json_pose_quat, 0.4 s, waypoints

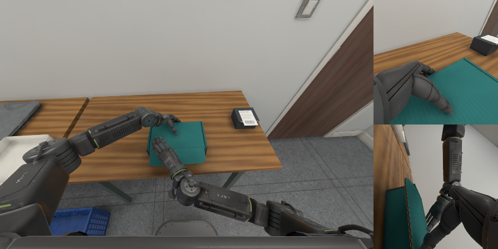R 415 85 119, 82 6 -57, 36 73 59, 81, tips 11 -31 89, 18 110 90, 3 111 91, -10 111 88, -25 103 72. L 568 50 87, -20 -57 -80, -98 15 14, 81, tips 16 7 103, 18 -89 104, 4 -90 106, -11 -90 102, -23 -87 86. Base. Head 0 50. Camera 130 0 639, 64 0 -77, 0 -100 0
{"right": {"position": [0.415, 0.085, 0.119], "rotation": [0.418, 0.315, 0.830, 0.194], "gripper": 0.081, "thumb": [0.011, -0.031, 0.089], "index": [0.018, 0.110, 0.090], "middle": [0.003, 0.111, 0.091], "ring": [-0.010, 0.111, 0.088], "little": [-0.025, 0.103, 0.072]}, "left": {"position": [0.568, 0.050, 0.087], "rotation": [0.279, 0.636, -0.704, 0.150], "gripper": 0.081, "thumb": [0.016, 0.007, 0.103], "index": [0.018, -0.089, 0.104], "middle": [0.004, -0.090, 0.106], "ring": [-0.011, -0.090, 0.102], "little": [-0.023, -0.087, 0.086]}, "base": [0.000, 0.000, 0.000], "head": [0.001, 0.874]}

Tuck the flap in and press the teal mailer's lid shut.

{"right": {"position": [0.419, 0.077, 0.079], "rotation": [0.400, 0.381, 0.802, 0.229], "thumb": [0.014, -0.032, 0.089], "middle": [0.003, 0.110, 0.091], "little": [-0.025, 0.105, 0.069]}, "left": {"position": [0.567, 0.051, 0.083], "rotation": [0.275, 0.632, -0.708, 0.151], "thumb": [0.011, 0.006, 0.102], "index": [0.018, -0.089, 0.105], "middle": [0.004, -0.090, 0.105], "little": [-0.024, -0.087, 0.086]}, "base": [-0.001, -0.001, 0.000], "head": [0.000, 0.862]}
